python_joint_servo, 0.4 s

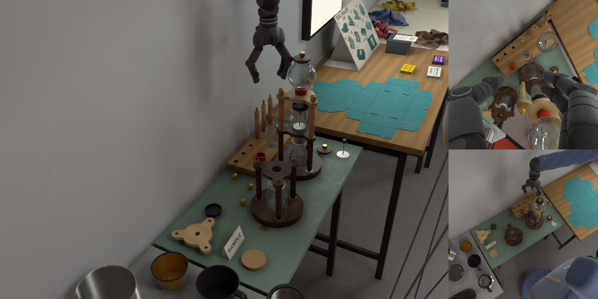R joints 108 39 -126 104 -63 8 -77, 755 -269 307, -1 1 -100, -66 -76 0, 74, tips 0 -50 177, 15 47 178, -15 47 178. Torso joints 931. Base. Camera 163 998 946, 44 -70 -56, -87 -50 -7
arm.servo_j([1.884, 0.685, -2.202, 1.820, -1.098, 0.134, -1.337])
arm.gripper.move(0.074)
arm.move_thumb(0.000, -0.050, 0.177)
arm.move_index(0.015, 0.047, 0.178)
arm.move_middle(-0.015, 0.047, 0.178)
torso.move(0.931)
base.move(0.000, 0.000, 0.000)

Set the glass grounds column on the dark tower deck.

arm.servo_j([1.753, 0.681, -2.243, 1.753, -0.996, 0.040, -1.389])
arm.move_thumb(0.000, -0.049, 0.177)
arm.move_index(0.015, 0.048, 0.178)
arm.move_middle(-0.015, 0.048, 0.178)
